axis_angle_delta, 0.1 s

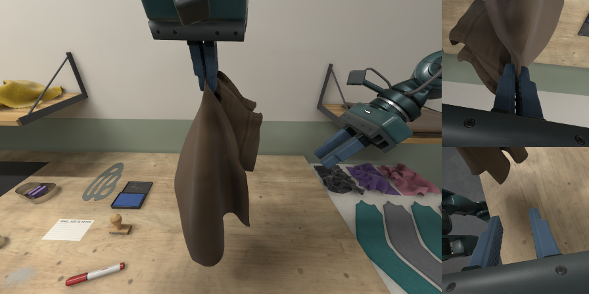R 426 -215 996, 0 64 -77, 98 -15 -12, 32. L 418 20 1148, 41 -6 -91, 17 98 2, 4. Base. Head 0 32. Camera 119 0 1209, 85 0 -52, 0 -100 0

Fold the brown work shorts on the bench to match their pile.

right position: 0.1 1.7 1.5; rotation: 0.96 -0.24 0.12 8.3
left position: 0.0 0.0 0.1; rotation: -0.29 -0.66 -0.70 0.1; gripper: 0.0
